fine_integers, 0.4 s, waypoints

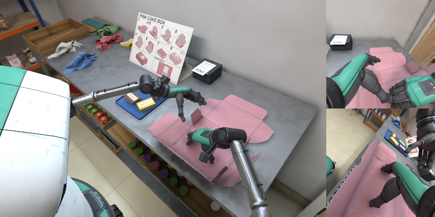R 501 3 815, 2 3 -100, 8 100 3, 96, tips 15 -13 122, 21 105 124, 4 106 125, -13 107 122, -28 104 102. L 587 98 915, 0 -71 -71, -100 0 0, 96, tips 15 20 119, 21 -104 125, 4 -110 124, -12 -107 121, -28 -105 102. Base. Camera 136 -258 1510, 45 55 -71, 70 -70 -10
50113,305,81480,1305,31223,501,9600,1539,-1258,12181,2113,10529,12437,392,10643,12525,-1255,10698,12187,-2776,10414,10233,58737,9844,91520,17611,-17591,7247,9600,1468,1962,11851,2080,-10406,12477,403,-10970,12355,-1193,-10691,12149,-2842,-10473,10179,0,0,0

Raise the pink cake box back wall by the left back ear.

50082,156,79648,1512,31396,135,8846,1921,-779,12332,2108,10549,12438,97,10641,12636,-1246,10634,12183,-2769,10432,10244,61618,10101,85806,17696,-17552,7288,9600,1460,1246,12252,2092,-10567,12383,404,-10637,12545,-1200,-10668,12161,-2844,-10428,10194,-2,-4,-1
